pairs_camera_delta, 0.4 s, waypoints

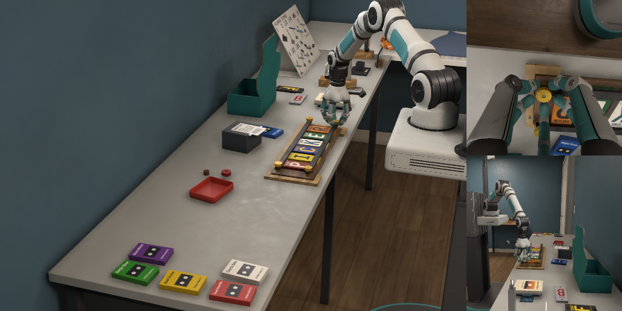R 404 -139 2744, 1 91 42, -93 16 -33, 34, tips 0 -25 147, 24 -8 146, 14 20 146, -15 20 147, -24 -8 146. Base. Camera 1078, -1 -91 -42

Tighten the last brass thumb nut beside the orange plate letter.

position x=+0 y=+0 z=+0 rotation rx=-0.5 ry=-37.4 rz=-17.7 grip=-5 thumb thumb_x=+0 thumb_y=+4 thumb_z=+0 index index_x=-2 index_y=+1 index_z=+0 middle middle_x=-2 middle_y=-3 middle_z=+0 ring ring_x=+2 ring_y=-3 ring_z=+0 little little_x=+2 little_y=+0 little_z=+0
